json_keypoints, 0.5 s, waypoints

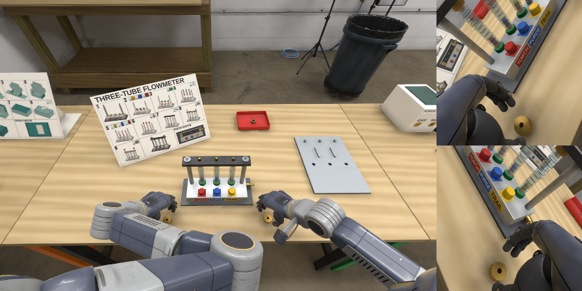R 373 -172 41, 0 0 -100, 84 54 0, 46, tips 15 16 125, 24 77 126, 6 77 126, -10 40 66, -21 39 60. L 371 177 42, 0 0 -100, -85 52 0, 46, tips 14 -16 125, 23 -77 125, 7 -77 125, -10 -40 66, -22 -39 60. Base. Head 0 49. Camera 110 -2 699, 66 0 -75, 0 -100 0
{"right": {"points": [372.0, -172.4, 161.1, 344.7, -190.4, 41.0, 400.4, -154.3, 41.2], "thumb": [15.4, 16.0, 124.8], "index": [23.8, 77.4, 125.6], "middle": [6.2, 77.2, 125.5], "ring": [-9.7, 40.2, 65.9], "little": [-21.4, 39.1, 59.7]}, "left": {"points": [370.1, 177.1, 161.8, 342.5, 194.2, 41.7, 398.7, 160.1, 42.0], "thumb": [14.5, -16.1, 124.6], "index": [23.2, -76.6, 125.4], "middle": [6.5, -77.0, 125.5], "ring": [-10.2, -40.3, 66.4], "little": [-21.6, -38.9, 59.6]}, "base": [0.0, 0.0, 0.000], "head": [-0.002, 0.849]}

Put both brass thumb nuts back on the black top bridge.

{"right": {"points": [374.1, -173.9, 136.6, 346.2, -191.7, 16.5, 402.5, -155.9, 16.6], "thumb": [15.2, 15.4, 124.8], "index": [23.7, 77.4, 125.7], "ring": [-9.8, 40.3, 65.7], "little": [-21.0, 39.1, 59.4]}, "left": {"points": [368.5, 174.9, 137.1, 340.7, 192.1, 17.1, 396.9, 157.9, 17.2], "thumb": [14.4, -16.2, 124.6], "index": [23.2, -77.0, 125.3], "middle": [6.5, -77.2, 125.5], "little": [-21.2, -39.0, 59.4]}, "base": [-0.1, -0.1, 0.000]}
